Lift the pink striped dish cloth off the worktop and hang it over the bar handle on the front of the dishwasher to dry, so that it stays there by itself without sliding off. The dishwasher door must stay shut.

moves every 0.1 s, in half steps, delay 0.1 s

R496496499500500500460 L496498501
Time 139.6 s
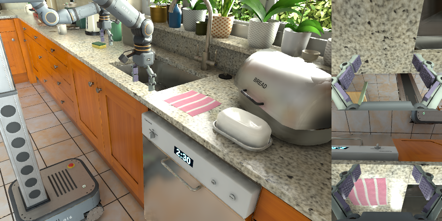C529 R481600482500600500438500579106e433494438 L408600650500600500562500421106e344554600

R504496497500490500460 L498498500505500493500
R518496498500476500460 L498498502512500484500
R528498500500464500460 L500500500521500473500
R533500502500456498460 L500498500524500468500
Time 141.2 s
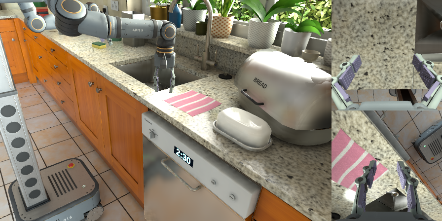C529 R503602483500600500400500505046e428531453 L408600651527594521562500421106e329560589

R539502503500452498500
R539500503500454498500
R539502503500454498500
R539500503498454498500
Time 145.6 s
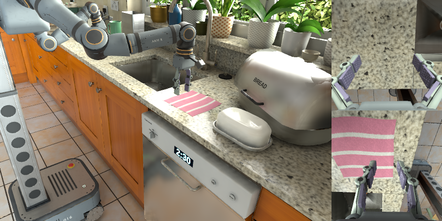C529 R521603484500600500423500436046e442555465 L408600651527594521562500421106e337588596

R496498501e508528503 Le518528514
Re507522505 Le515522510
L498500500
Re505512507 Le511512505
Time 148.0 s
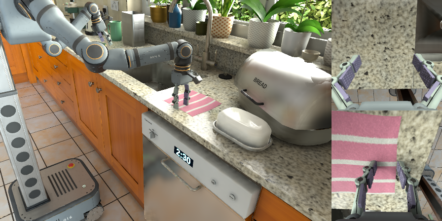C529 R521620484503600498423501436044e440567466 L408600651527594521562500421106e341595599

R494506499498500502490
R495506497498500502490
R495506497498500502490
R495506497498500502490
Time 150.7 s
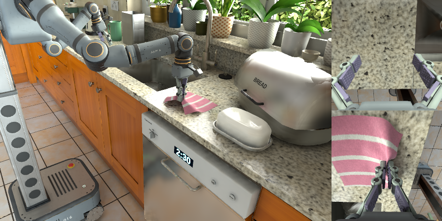C529 R521611484502600498423500436002e442564464 L408600651527594521562500421106e341595599

R496436499
R496434499
R496434499502500500500
R496434501
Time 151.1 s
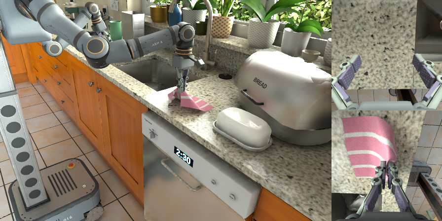C529 R521601484502600498423500436002e443560464 L408600651527594521562500421106e341595599

R496434501502500502500
R496436501
R496454501
R496474499
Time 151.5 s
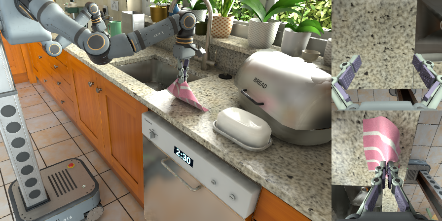C529 R521591484501600500423501436002e445557464 L408600651527594521562500421106e341595599

R496490499
hold
hold
hold
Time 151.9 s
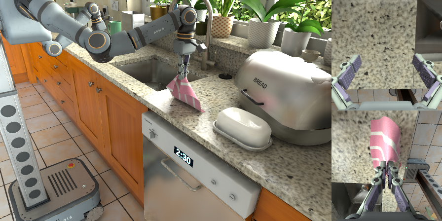C529 R521589484501600499423500436002e445557464 L408600651527594521562500421106e341595599

hold
hold
hold
hold
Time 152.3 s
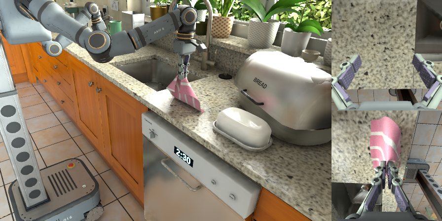C529 R521589484501600499423500436002e445557464 L408600651527594521562500421106e341595599

hold
hold
hold
hold
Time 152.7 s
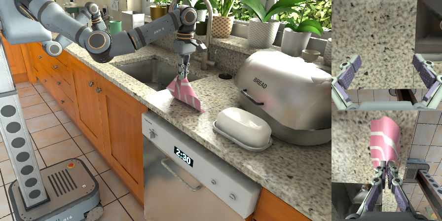C529 R521589484501600499423500436002e445557464 L408600651527594521562500421106e341595599

hold
R496496468504500501500
R495496436506502503500
R494496408511502505500
R494496400511502507500
R492494398511502507500
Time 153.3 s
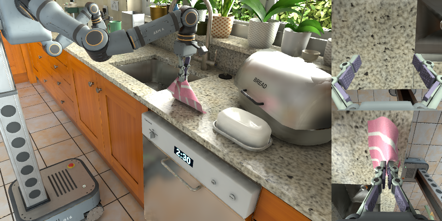C529 R521589474499600503423501437002e444552457 L408600651527594521562500421106e341595599

R493494400511502507500
R491494402509502507500
R487496401509502507500
R480498400509502505500
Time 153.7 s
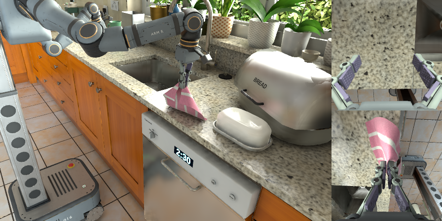C529 R521588460495599509422502437002e443548454 L408600651527594521562500421106e341595599

R474500399509502505500
R466500400507502505500
R459502403506500503500
R458514411506500501500
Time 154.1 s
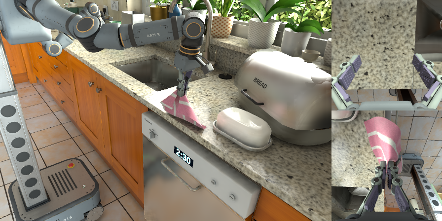C529 R517589441492598516421503438002e442542450 L408600651527594521561500421106e341595599

R461528419506500499500
R474550441507500493500
R489566463506500487500
R509576491506502481500
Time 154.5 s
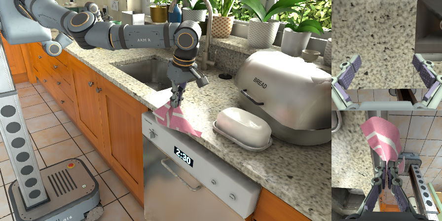C529 R512593430492598519421506438002e440540447 L408600651527594521562500421106e341595599

R523574509505502477500
R536568525507502477500
R541564535507502477500
R537562535505502477500
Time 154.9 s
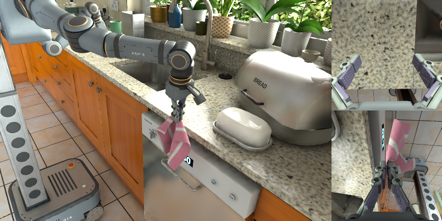C529 R515606429502597522422516439002e437543444 L408600651527594521562500421106e341595599

R526560529503502479500
R514558516499502480500
R503556508500504484500
R497556505498504484500
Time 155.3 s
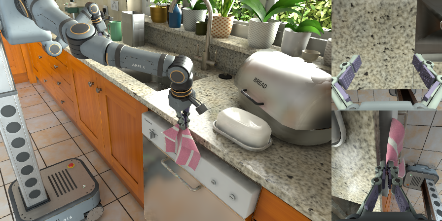C529 R521617434515596524424527441002e435548444 L409600651527594521562500421106e341595599

R494556503498504486500
R492554501498504486500
R490550499498504486500
R485538492498504486500
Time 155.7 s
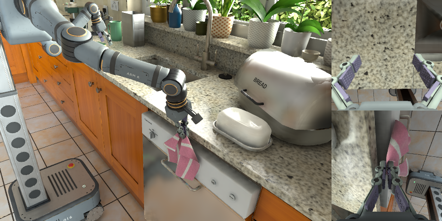C529 R521627434523595523425532442002e432550442 L408600651527594521562500421106e341595599

R478528489498502486500
R476526489498502488500
R479534493499502490500
R485544496499502492500
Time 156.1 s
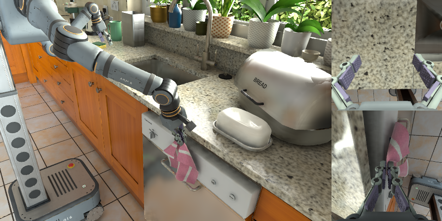C529 R519632433529593521427536443002e429547438 L408600651527594521562500421106e341595599

R492552497499502494500
R494556499497502492500
R492558501495504493500
R490560499491506491500
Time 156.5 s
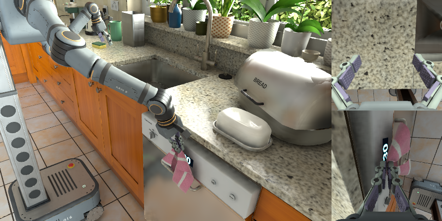C529 R517642432533592520427539443002e426555440 L408600651527594521562500421106e341595599

R485562496488506489500
R481562491486508490500
R474562487484508488500
R465556481480510487500
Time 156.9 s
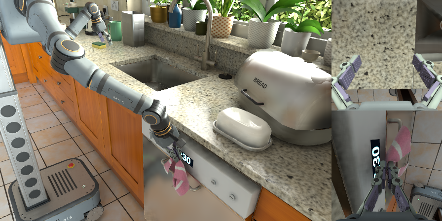C529 R515652431539591513427539443002e423561441 L408600651527594521562500421106e341595599

R461552477480510487500
R461548479482510486500
R468550484484508488500
R479552491487506492500
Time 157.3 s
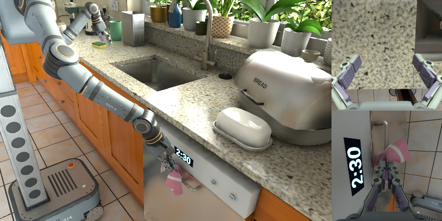C529 R510661428545589502427538443002e419563439 L408600651527594521562500421106e341595599

R487554494489504493500
R492556497491504493500
R494556499491504493500
R494556501493504493500
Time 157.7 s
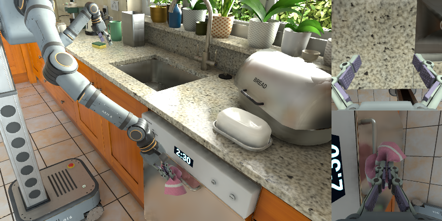C529 R508671426549587494427538443002e417573445 L408600651527594521562500421106e341595599

R494552501493504495500
R494538503
R496520503496502499500
hold
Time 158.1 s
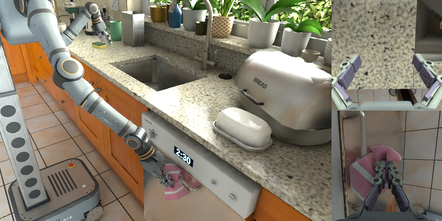C529 R507679426551585491427538443002e419578452 L408600651527594521562500421106e341595599

hold
hold
hold
hold
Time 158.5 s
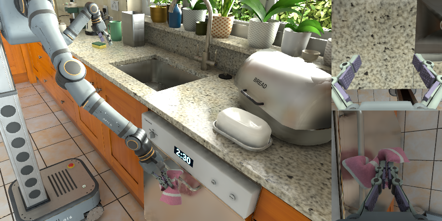C529 R507680427551585490427537443002e420579453 L408600651527594521562500421106e341595599

hold
hold
hold
hold
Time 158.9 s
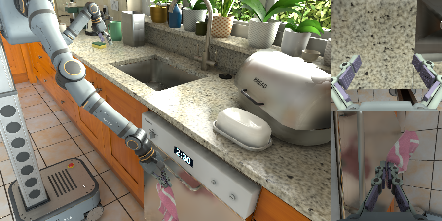C529 R507680427551585490427537443002e420579453 L408600651527594521562500421106e341595599

hold
hold
hold
hold
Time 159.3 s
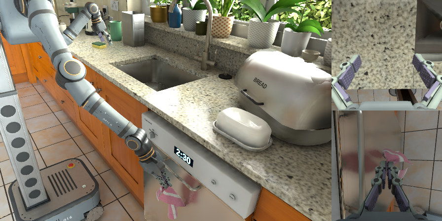C529 R507680427551585490427537443002e420579453 L408600651527594521562500421106e341595599

hold
hold
hold
hold
